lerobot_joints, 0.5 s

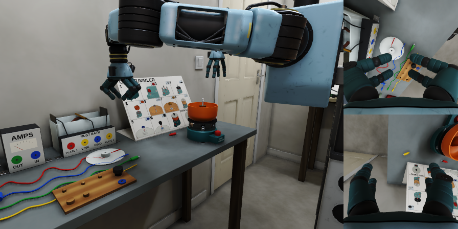R joints 108 63 -92 102 -79 102 130, 459 -296 273, 0 0 -100, 0 100 0, 112, tips 19 -66 131, 19 66 131, -19 66 131, -19 -66 131. L joints 99 46 -95 80 -84 92 -130, 550 266 200, 0 -1 -100, -96 -28 1, 30, tips 19 23 109, 19 -23 109, -19 -23 109, -19 23 109. Torso joints 688. Base. Camera -31 717 321, 60 -77 -23, -79 -62 -1
{"right_j1.pos": 108.5, "right_j2.pos": 62.9, "right_j3.pos": -91.8, "right_j4.pos": 102.2, "right_j5.pos": -78.5, "right_j6.pos": 102.4, "right_j7.pos": 130.5, "right_grip.pos": 100, "right_thumb_x.pos": 18.6, "right_thumb_y.pos": -65.9, "right_thumb_z.pos": 131.2, "right_index_x.pos": 18.6, "right_index_y.pos": 65.7, "right_index_z.pos": 131.2, "right_middle_x.pos": -18.6, "right_middle_y.pos": 65.7, "right_middle_z.pos": 131.2, "right_ring_x.pos": -18.6, "right_ring_y.pos": -65.7, "right_ring_z.pos": 131.2, "left_j1.pos": 98.7, "left_j2.pos": 45.8, "left_j3.pos": -94.9, "left_j4.pos": 79.6, "left_j5.pos": -83.8, "left_j6.pos": 92.2, "left_j7.pos": -130.2, "left_grip.pos": 27, "left_thumb_x.pos": 18.7, "left_thumb_y.pos": 22.9, "left_thumb_z.pos": 109.1, "left_index_x.pos": 18.6, "left_index_y.pos": -22.9, "left_index_z.pos": 109.4, "left_middle_x.pos": -18.6, "left_middle_y.pos": -22.7, "left_middle_z.pos": 109.3, "left_ring_x.pos": -18.6, "left_ring_y.pos": 22.8, "left_ring_z.pos": 109.4, "t1.pos": 688.4, "forward.pos": 0.0, "left.pos": 0.0, "turn_left.pos": 0.0}

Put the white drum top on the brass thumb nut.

{"right_j1.pos": 108.5, "right_j2.pos": 62.8, "right_j3.pos": -91.7, "right_j4.pos": 102.2, "right_j5.pos": -78.5, "right_j6.pos": 102.5, "right_j7.pos": 130.5, "right_grip.pos": 100, "right_thumb_x.pos": 18.6, "right_thumb_y.pos": -65.8, "right_thumb_z.pos": 131.2, "right_index_x.pos": 18.6, "right_index_y.pos": 65.7, "right_index_z.pos": 131.2, "right_middle_x.pos": -18.6, "right_middle_y.pos": 65.7, "right_middle_z.pos": 131.2, "right_ring_x.pos": -18.6, "right_ring_y.pos": -65.7, "right_ring_z.pos": 131.2, "left_j1.pos": 87.8, "left_j2.pos": 44.1, "left_j3.pos": -99.0, "left_j4.pos": 64.0, "left_j5.pos": -86.6, "left_j6.pos": 79.7, "left_j7.pos": -129.2, "left_grip.pos": 26, "left_thumb_x.pos": 18.7, "left_thumb_y.pos": 22.6, "left_thumb_z.pos": 109.0, "left_index_x.pos": 18.6, "left_index_y.pos": -23.0, "left_index_z.pos": 109.3, "left_middle_x.pos": -18.6, "left_middle_y.pos": -22.6, "left_middle_z.pos": 109.2, "left_ring_x.pos": -18.6, "left_ring_y.pos": 22.8, "left_ring_z.pos": 109.4, "t1.pos": 688.0, "forward.pos": 0.1, "left.pos": 0.1, "turn_left.pos": 0.0}
